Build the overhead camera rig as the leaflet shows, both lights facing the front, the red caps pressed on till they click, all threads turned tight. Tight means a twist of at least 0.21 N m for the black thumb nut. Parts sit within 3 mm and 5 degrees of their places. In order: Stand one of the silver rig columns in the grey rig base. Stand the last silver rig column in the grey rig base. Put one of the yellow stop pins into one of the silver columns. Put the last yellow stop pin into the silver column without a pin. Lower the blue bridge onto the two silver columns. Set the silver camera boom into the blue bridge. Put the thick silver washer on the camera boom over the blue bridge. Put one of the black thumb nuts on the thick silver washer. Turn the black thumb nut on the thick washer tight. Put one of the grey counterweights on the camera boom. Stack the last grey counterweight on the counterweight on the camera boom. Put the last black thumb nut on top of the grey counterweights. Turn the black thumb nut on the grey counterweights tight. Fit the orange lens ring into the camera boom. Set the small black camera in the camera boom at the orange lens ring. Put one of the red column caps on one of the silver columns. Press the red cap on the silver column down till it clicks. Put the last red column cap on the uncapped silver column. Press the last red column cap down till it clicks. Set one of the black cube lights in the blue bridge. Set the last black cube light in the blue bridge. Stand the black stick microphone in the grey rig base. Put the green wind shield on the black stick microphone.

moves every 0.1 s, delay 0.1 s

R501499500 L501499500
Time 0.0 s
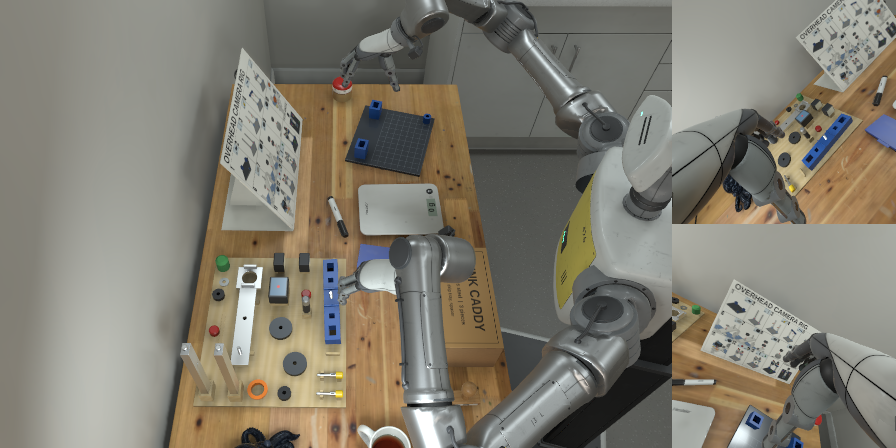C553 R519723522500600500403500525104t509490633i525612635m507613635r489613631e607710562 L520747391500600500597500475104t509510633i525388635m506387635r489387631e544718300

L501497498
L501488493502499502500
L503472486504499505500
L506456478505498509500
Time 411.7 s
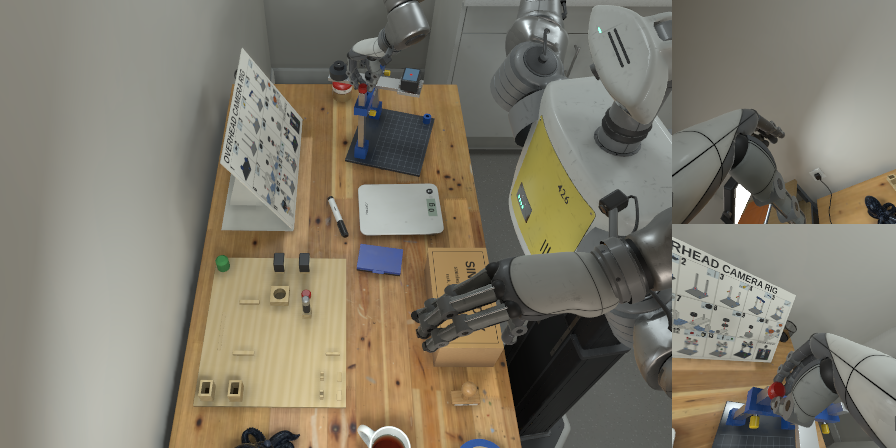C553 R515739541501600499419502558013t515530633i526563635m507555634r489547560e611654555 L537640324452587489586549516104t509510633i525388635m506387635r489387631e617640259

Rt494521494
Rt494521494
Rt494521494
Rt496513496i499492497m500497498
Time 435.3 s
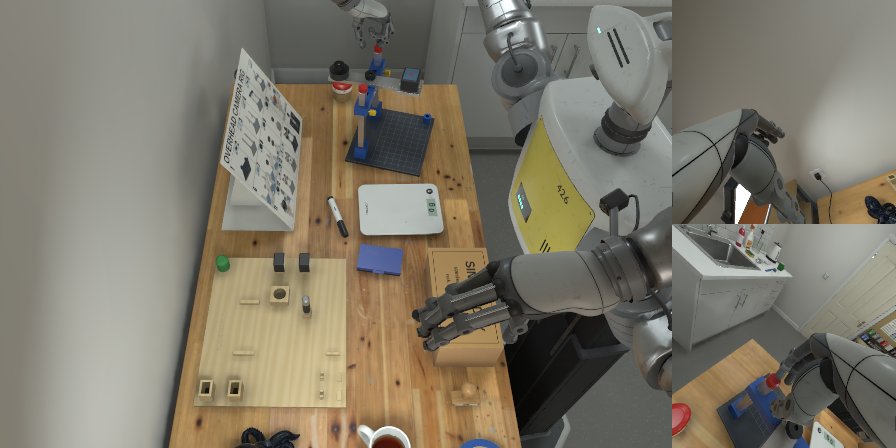C553 R522734578502600499599499517030t515528634i526573635m507573636r489543571e570648555 L537640324452587489586549516104t509510633i525388635m506387635r489387631e618640259

R502503498
R502503498
R502503499
R502504499
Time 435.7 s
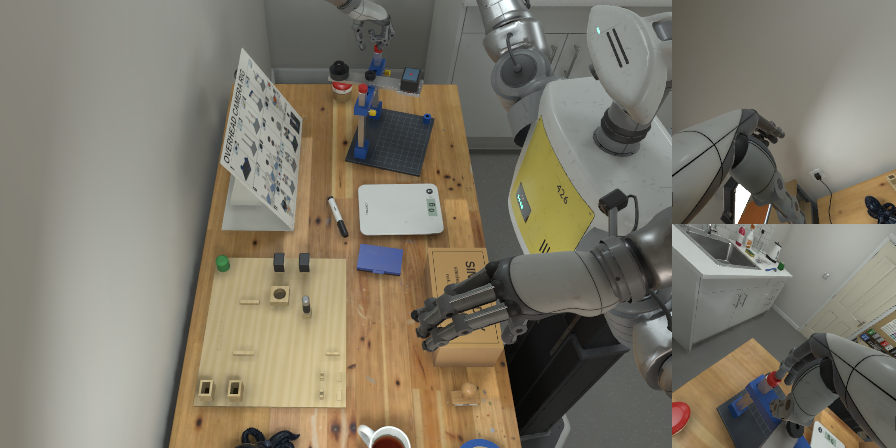C553 R522735578502600500599498517030t515528634i526573635m507573636r489543571e569648555 L537640324452587489586549516104t509510633i525388635m506387635r489387631e618640259

R502505499
R501507499
R500509500i500502501
R500510501i500503501
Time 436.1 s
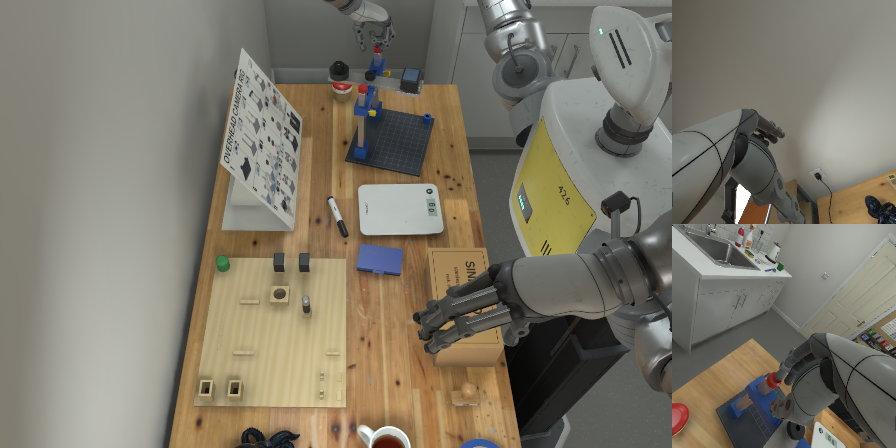C553 R523736577502600500599498517028t515528634i526571634m507573636r489543571e569649555 L537640323452587489586549516104t509510633i525388635m506387635r489387631e618639259

R500511501i500504502
R500501502500500500500
R499500501499500501500i500505503
R500502501i500504501
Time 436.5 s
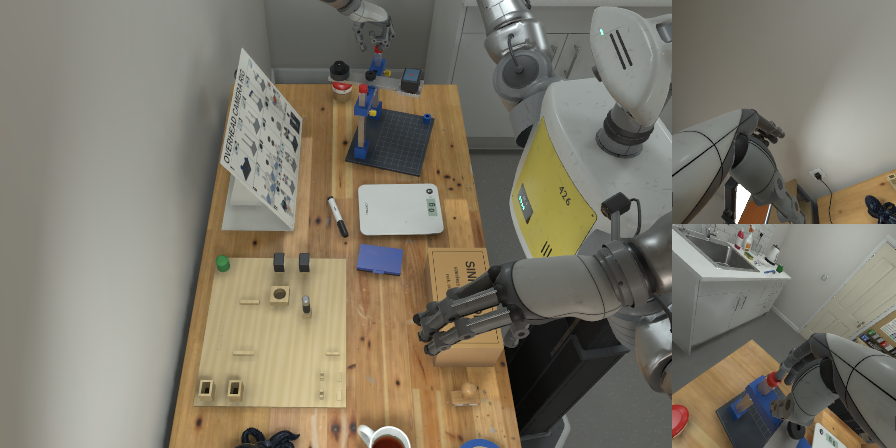C553 R522736577503600501598497517030t515528634i525574636m507573636r489543571e568649555 L537641323452587489586549516104t509510633i525388635m506387635r489387631e618640259

hold
hold
hold
R501497500499500501500i501502501
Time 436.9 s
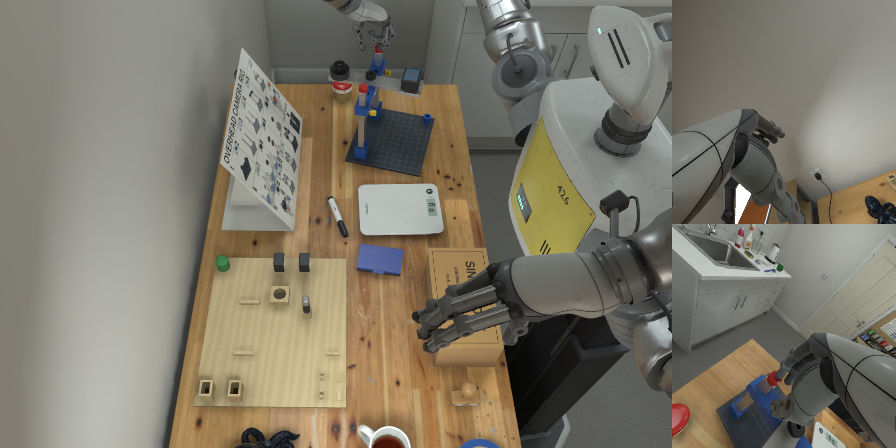C553 R522736577502600500599498517030t515528634i525574636m507573636r489543571e569649555 L537640323452587489586549516104t509510633i525388635m506387635r489387631e618640259

R501492500
R501488500i500499500
R502487499i500497499
R502491498
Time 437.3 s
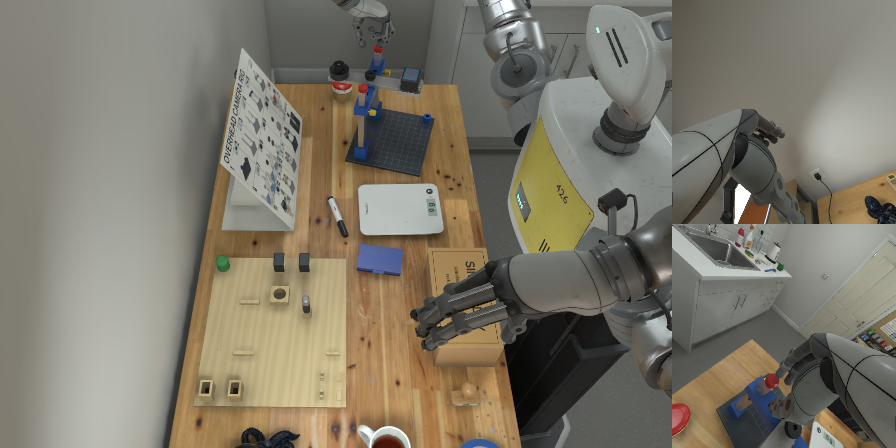C553 R522733578502600500599498517031t515528634i526575636m507573636r489543571e570648555 L537640324452587488586549516104t509510633i525388635m506387635r489387631e618640259

hold
hold
hold
R498497493500495500500t500499500i500502500m500502500
